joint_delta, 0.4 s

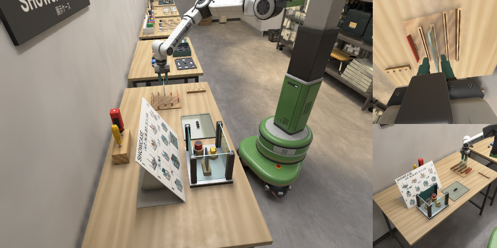R joints 70 88 -124 85 91 -56 -54, 776 -364 153, -1 0 -100, 94 -35 0, 31. Torso joints 593. Base. Camera 1187 867 768, -33 -73 -60, -90 44 -4

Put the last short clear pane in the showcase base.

R499496499497497502501469 B500500500
